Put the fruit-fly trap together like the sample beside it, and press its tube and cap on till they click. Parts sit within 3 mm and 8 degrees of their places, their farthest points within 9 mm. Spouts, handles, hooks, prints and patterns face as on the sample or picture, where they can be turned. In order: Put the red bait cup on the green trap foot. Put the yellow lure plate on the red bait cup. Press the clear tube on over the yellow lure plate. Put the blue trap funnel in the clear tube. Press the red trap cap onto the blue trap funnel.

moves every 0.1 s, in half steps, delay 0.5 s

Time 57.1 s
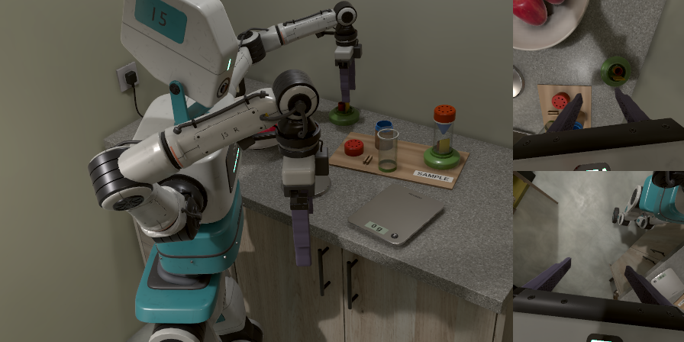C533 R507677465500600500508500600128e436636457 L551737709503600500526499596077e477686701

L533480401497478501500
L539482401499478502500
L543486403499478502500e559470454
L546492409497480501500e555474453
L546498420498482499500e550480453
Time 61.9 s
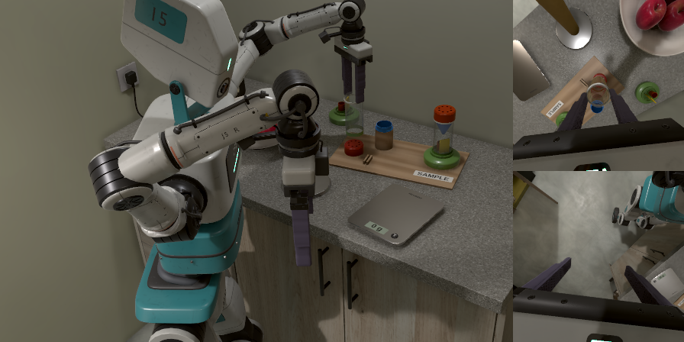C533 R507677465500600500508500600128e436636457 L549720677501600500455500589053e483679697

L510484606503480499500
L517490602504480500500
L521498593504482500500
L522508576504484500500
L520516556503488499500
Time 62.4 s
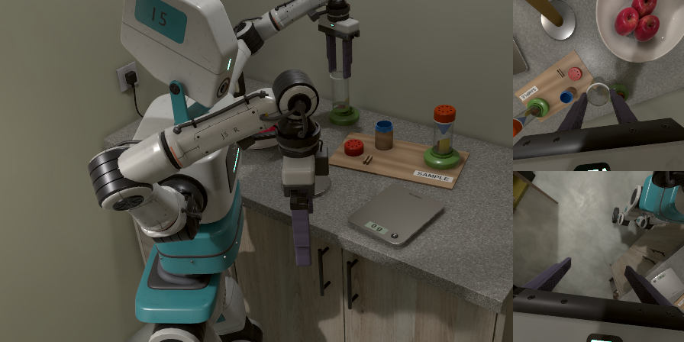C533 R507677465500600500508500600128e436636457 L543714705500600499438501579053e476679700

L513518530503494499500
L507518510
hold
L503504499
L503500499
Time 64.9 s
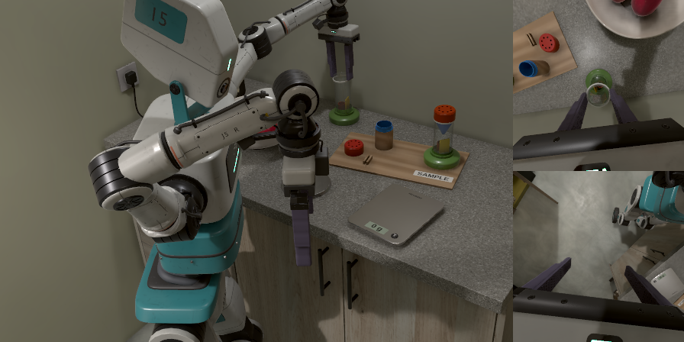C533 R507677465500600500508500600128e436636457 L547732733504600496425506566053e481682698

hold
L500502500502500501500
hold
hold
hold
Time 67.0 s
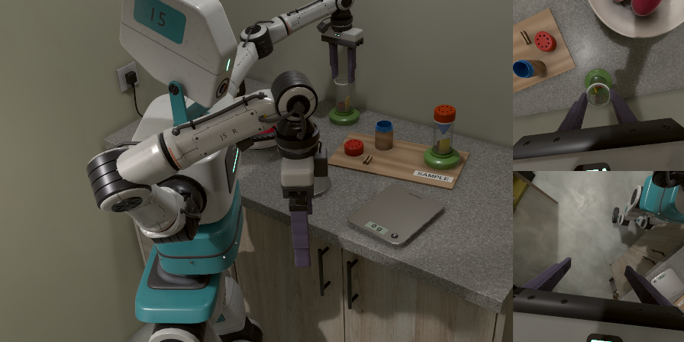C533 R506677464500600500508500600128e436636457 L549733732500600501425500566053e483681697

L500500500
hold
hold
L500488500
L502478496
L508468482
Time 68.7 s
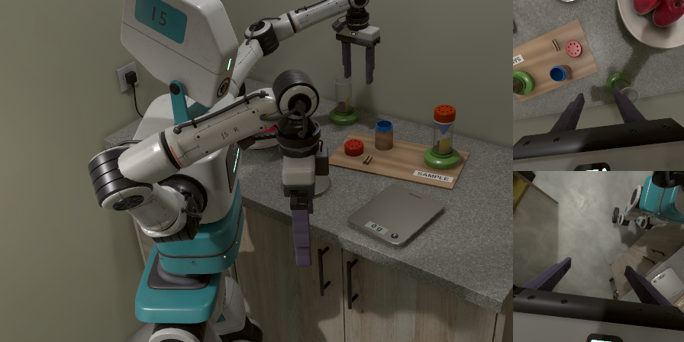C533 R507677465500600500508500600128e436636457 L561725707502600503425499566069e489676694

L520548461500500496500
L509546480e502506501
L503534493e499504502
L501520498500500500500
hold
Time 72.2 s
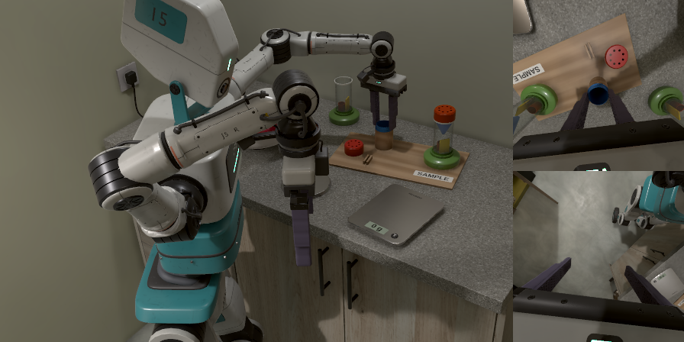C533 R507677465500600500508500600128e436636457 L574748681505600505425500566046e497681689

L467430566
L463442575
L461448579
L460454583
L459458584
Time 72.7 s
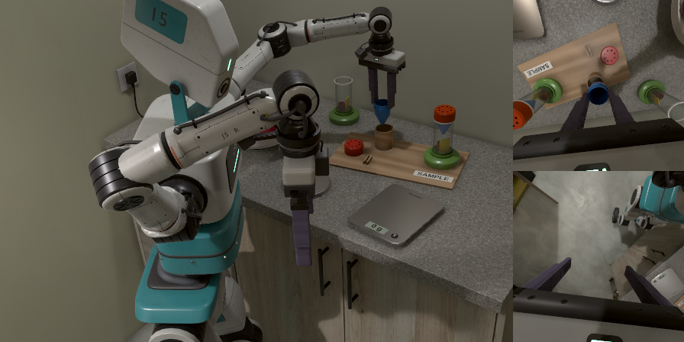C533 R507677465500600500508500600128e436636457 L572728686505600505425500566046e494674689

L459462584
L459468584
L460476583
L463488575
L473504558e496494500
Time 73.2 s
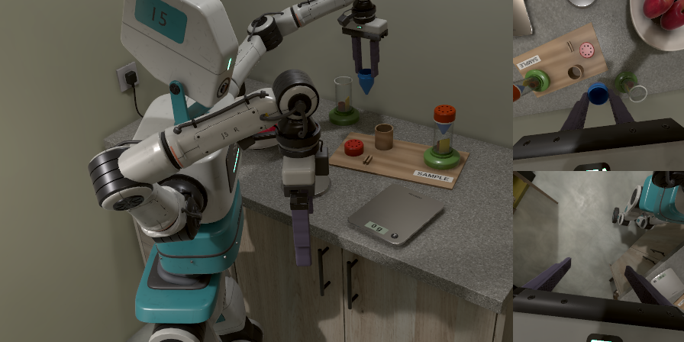C533 R507677465500600500508500600128e436636457 L561713707505600505425500566046e488672692

L482516540e491500505
L491520520
L497518505
L500510500
hold
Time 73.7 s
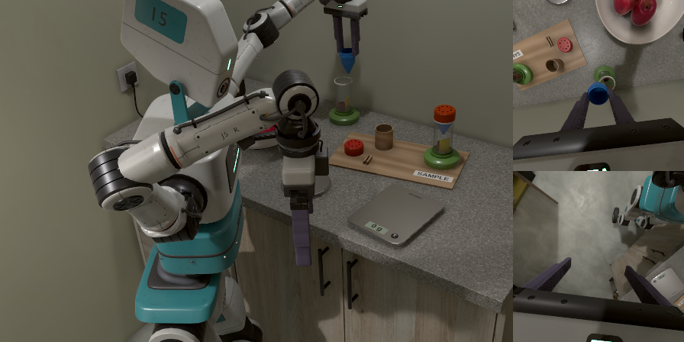C533 R507677465500600500508500600128e436636457 L550707728505600505425501566046e487670693

hold
hold
L502512501
L500526500
L500538500
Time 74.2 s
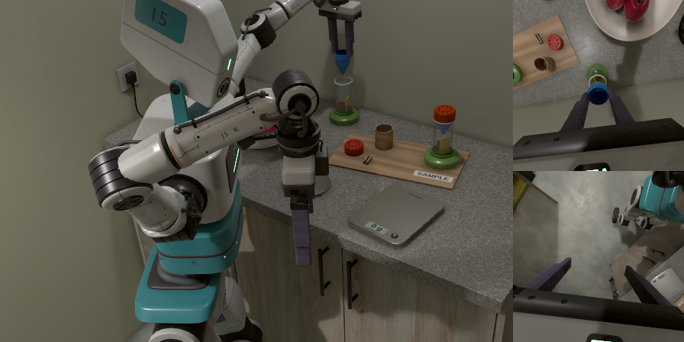C533 R507677465500600500508500600128e436636457 L549711732504600505425500566046e485672694

L500544500
L500548500
L500546500
L500538500
L500526500
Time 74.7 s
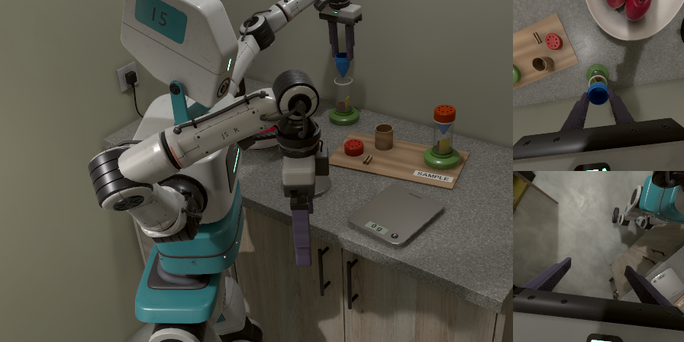C533 R507677465500600500508500600128e436636457 L549716732504600506425500566046e483675696

L500518500
L500516500
L500512500
L500506500
L500502500
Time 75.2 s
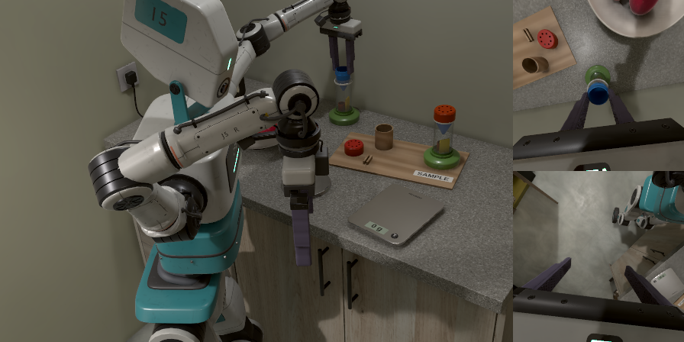C533 R507677465500600500508500600128e436636457 L549727732504600506425500566046e480680699

hold
hold
L500500500500500500516
hold
hold
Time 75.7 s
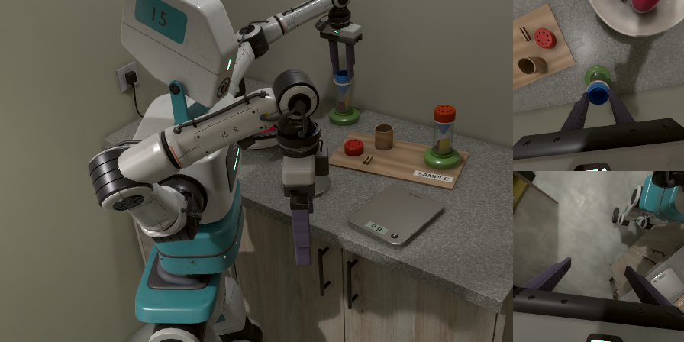C533 R507677465500600500508500600128e436636457 L549729732504600505425500566046e479681699

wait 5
L500488500
L500474496500500500520
L501462478498498499500
L501460459497496501500
L502478428499496502500e489492504
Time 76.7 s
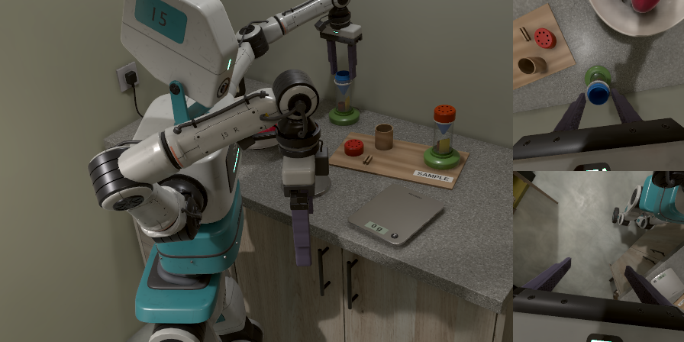C533 R507677465500600500508500600128e436636457 L549729732504600505425500566062e479681699

L502502406499496502500
L501522397497494503500
L503536398495494502500
L502548400495494502500
L501552403497494503500
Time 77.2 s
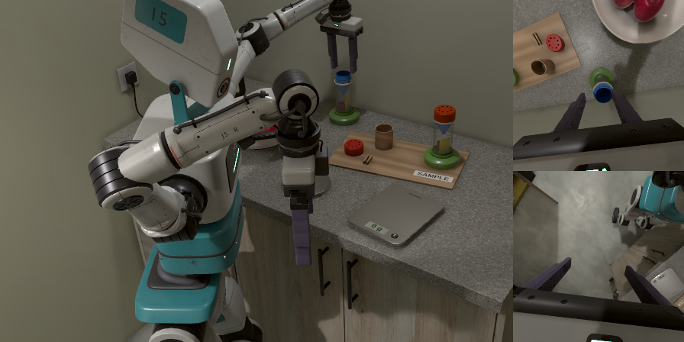C533 R507677465500600500508500600128e436636457 L549722723504600505423500564082e479679699

L501558408497494503500
L504564411495494502500e505502498
L503570422495494502500
L501570436495496502500
L500566456496496500500
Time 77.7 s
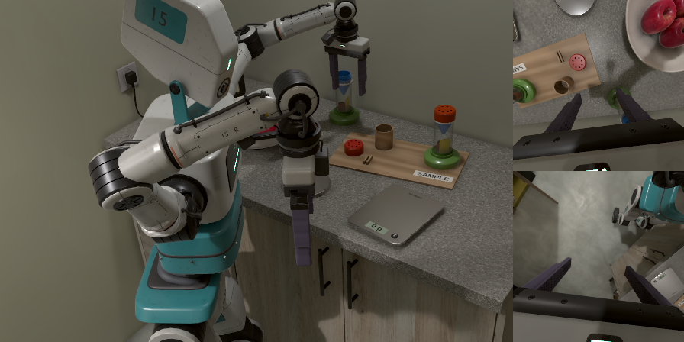C533 R507677465500600500508500600128e436636457 L550731696502600504420499560082e476683701

L500556476
L501538489
L501524498
L500512500
hold
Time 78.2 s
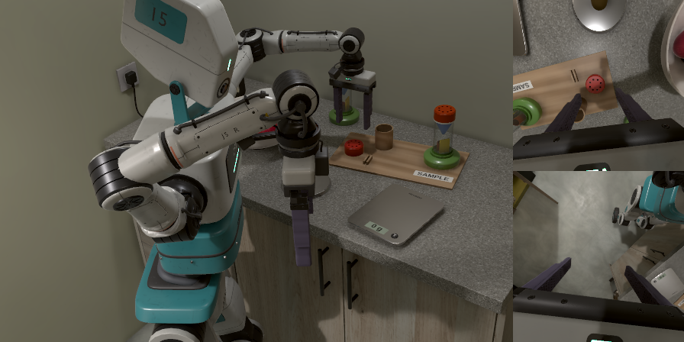C533 R507677465500600500508500600128e436636457 L550749677500600501417500556082e479685700

hold
L500510500499500502500
L500524500
L500532500
L500534500
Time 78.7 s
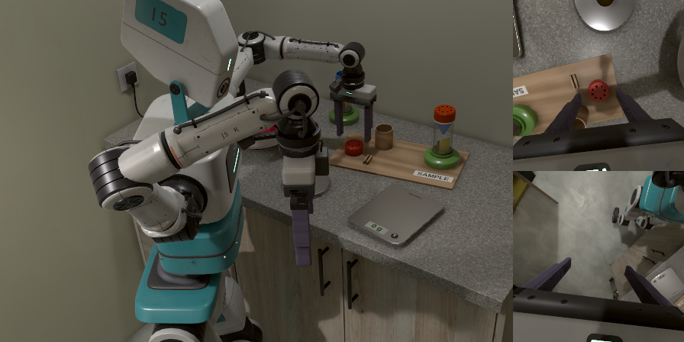C533 R507677465500600500508500600128e436636457 L550755676501600500417500555082e479686700

L500530500
L500524500
L500516500
L500510500
L500504500
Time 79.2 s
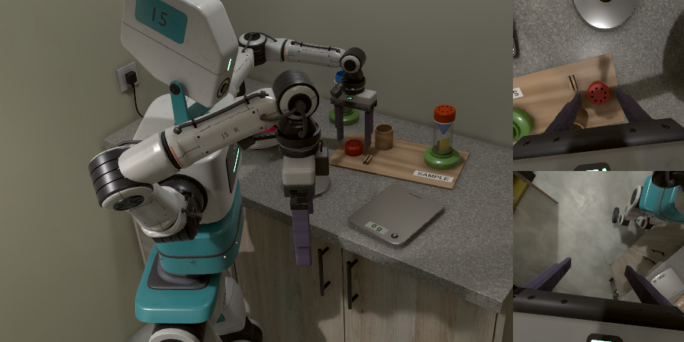C533 R507677465500600500508500600128e436636457 L550761676500600500417500555082e480687700

hold
hold
L500500500500500500469
hold
hold
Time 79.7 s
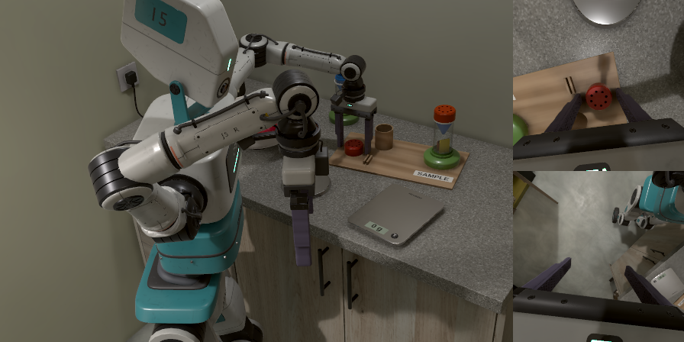C533 R507677465500600500508500600128e436636457 L550766676500600500417500555082e480688700

hold
hold
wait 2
L500500500500500500492
hold
hold
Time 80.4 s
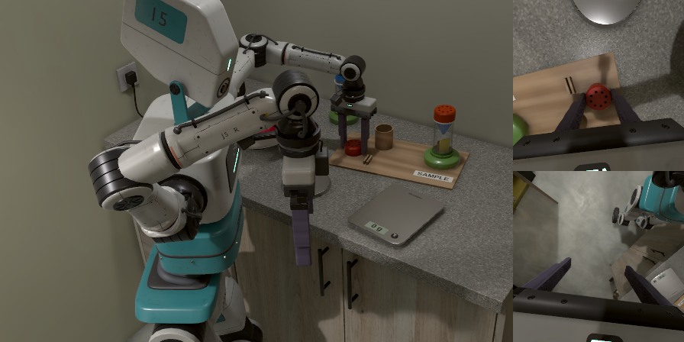C533 R507677465500600500508500600128e436636457 L550766676500600500417500555058e480688700

L500488500
L499472502
L499448506
L500430513
L501418531500502500500e490484502
L499418550e486480502
L497420565500502500500
L496426571502502501500
L498430576502504501500
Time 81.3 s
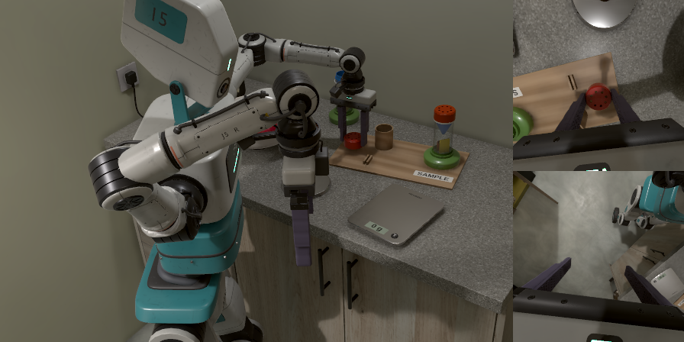C533 R507677465500600500508500600128e436636457 L550755677500600500417500555058e479687700

L498434581
L499438583502502501500
L498444585502502501500
L498448590502504501500
L497454591
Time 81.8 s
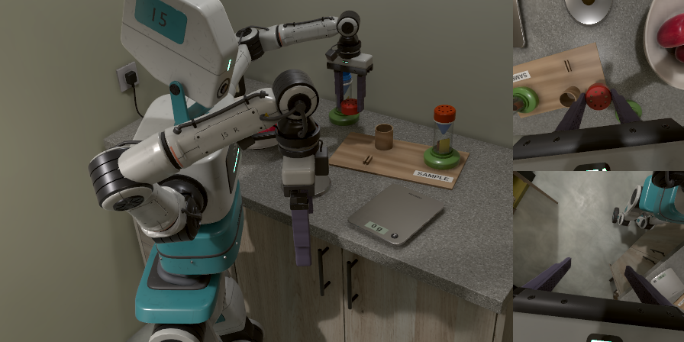C533 R507677465500600500508500600128e437636458 L550734695500600499418501558058e476683700

L498470590503502499500
L500486581
L499510559504502500500
L501530536
L502532519e498504504
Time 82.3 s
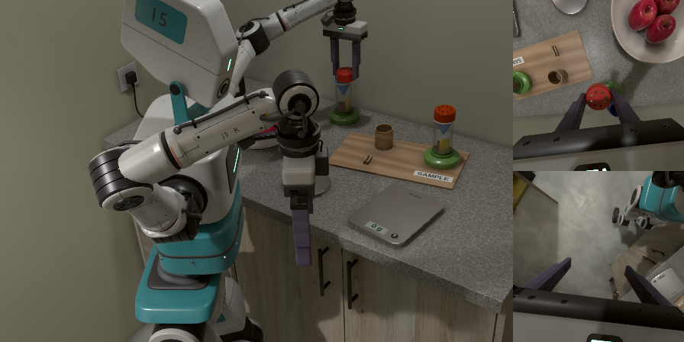C533 R507677465500600500508500600128e436636458 L549719718500600498420501560058e482677697

L501522507
L500510500
hold
hold
hold
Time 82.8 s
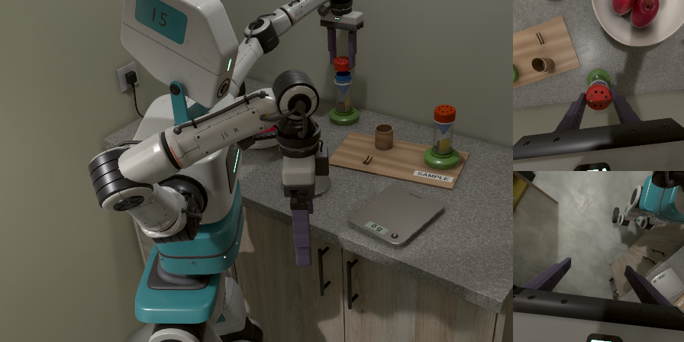C533 R507677465500600500508500600128e436636457 L548722732500600500421500561058e487676694

L500506500503500497500
L501512498507502494500
L498512499507500494500
L498512499507500494500
L499510497505500494500
L500508496504500495500
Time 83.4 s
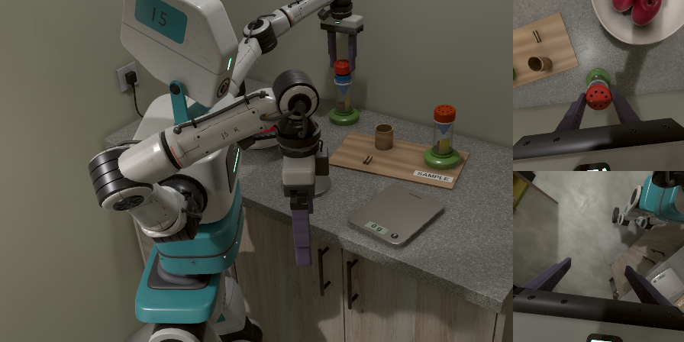C533 R507677465500600500508500600128e436636457 L548723732500600500421500561058e486676695

L497508497504500495500
L497508497506500496500
L498506499507500494500
L500506500508500493500
L500504500507500494500
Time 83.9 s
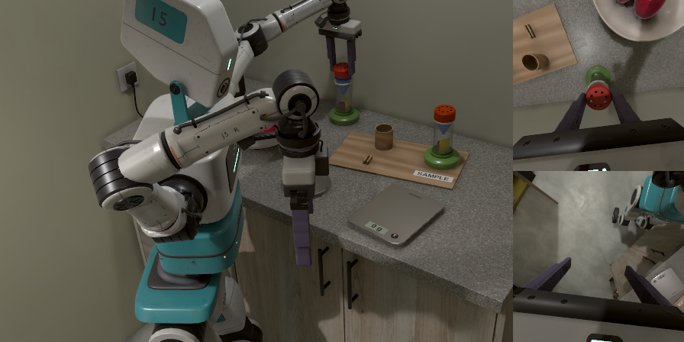C533 R507677465500600500508500600128e436636457 L548726731506600507421500561058e477681700

L501504503
L502502505499500502500
L505502504497500503500
L503504503493500506500
L503504503490500508500
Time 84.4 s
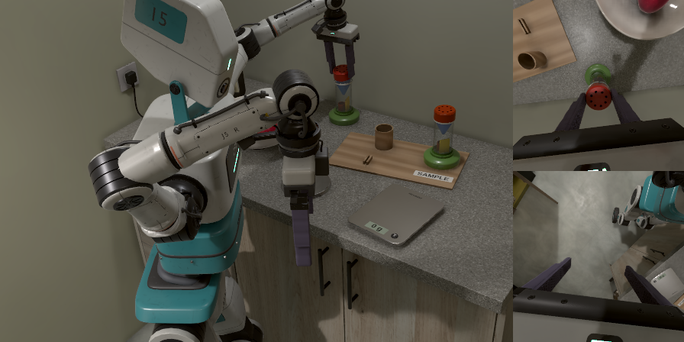C533 R507677465500600500508500600128e436636457 L548728731511598514421500561058e471685702

L503504503489500510500
L503506503489500510500
L501506503490500508500
L502506501493500506500
L500504500497500503500
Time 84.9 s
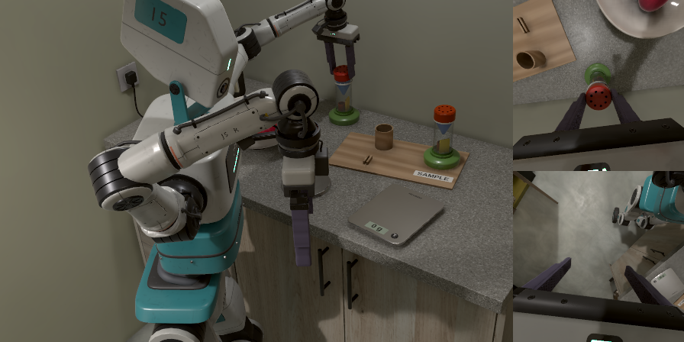C533 R506677465500600500508500600128e436636457 L548729731508599510421500561058e476682700

hold
hold
L500504500
L500510500
L502512501
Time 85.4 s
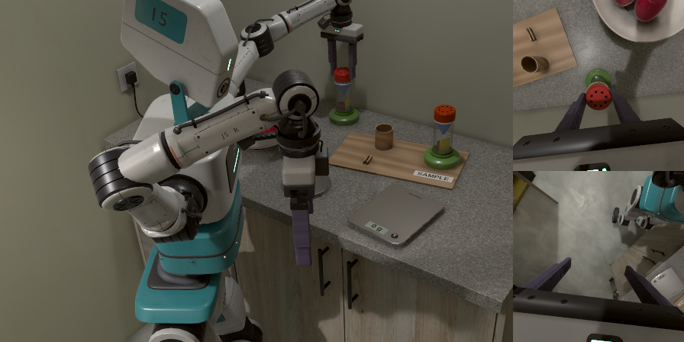C533 R507677465500600500508500600128e436636457 L548730732500600500421500561058e485679696

L501512503
L503518503
L503522503
L502528505
L504532506
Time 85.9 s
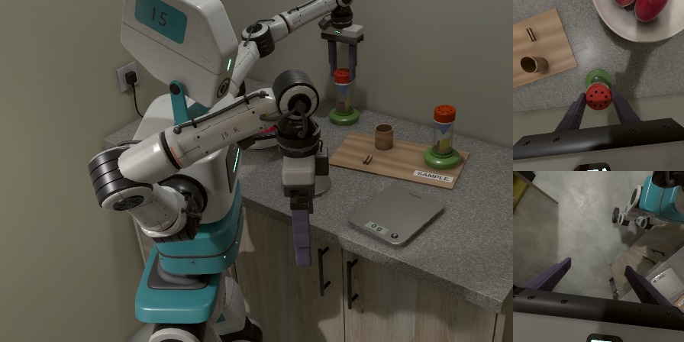C533 R506677465500600500508500600128e436636457 L548731732500600500421500561058e484680697

L503538508
L505542509
L507546510
L507550510
L507552510
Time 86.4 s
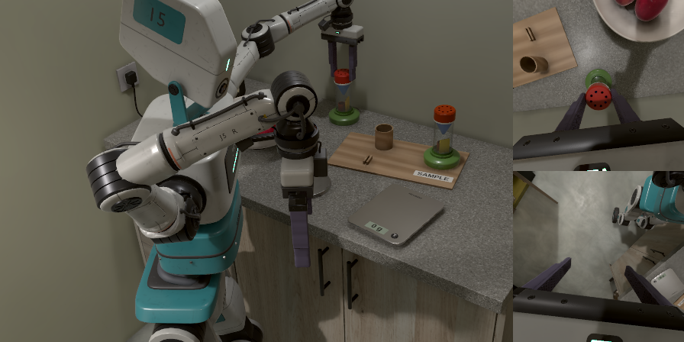C533 R506677464500600500508500600128e436636457 L549731732500600500421500561058e485680696

hold
hold
L505538509
L504524506498500499516
L503514503
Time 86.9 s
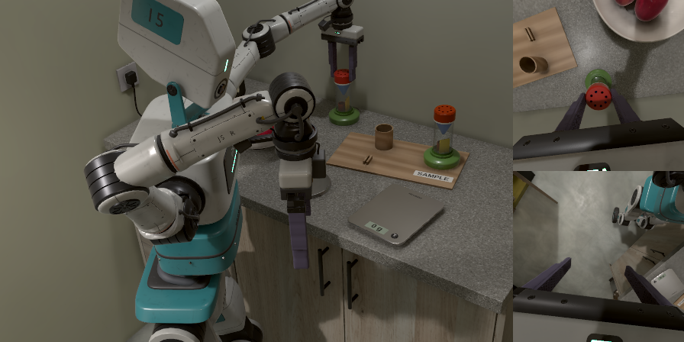C533 R505677464501600500508499600128e436636457 L548731731500600500421500561058e486680696

L502504501
hold
L503502499
hold
hold
hold
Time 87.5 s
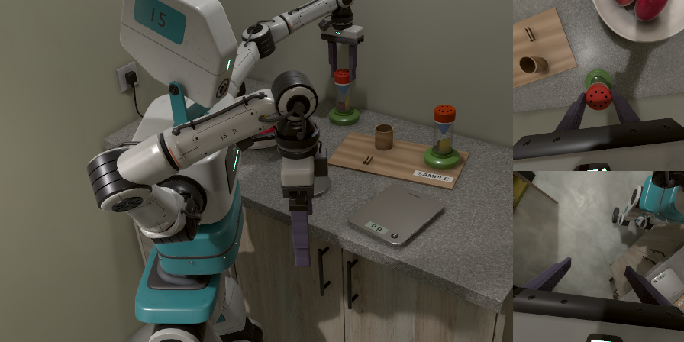C533 R506677465500600500508500600128e436636457 L548731732500600500421500561058e484680697

L500502500500500500500
hold
hold
hold
L500488500
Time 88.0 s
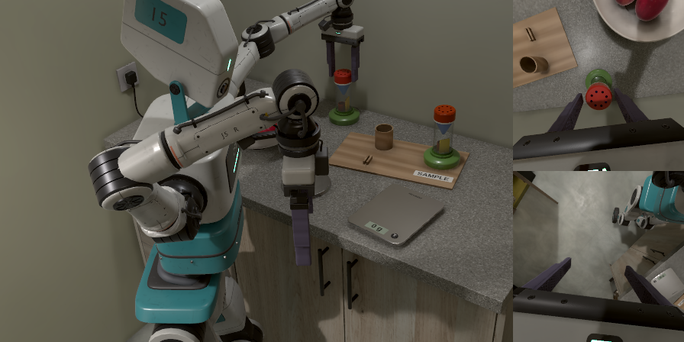C533 R507677465500600500508500600128e436636458 L549732731500600500421500561074e484680697

L500474500500500500540
L502458496500500500540
L501448487500500500540e510472489
L502446461500500500540e493474497
L502450435500500500540
L502462419500500500535
L502474419
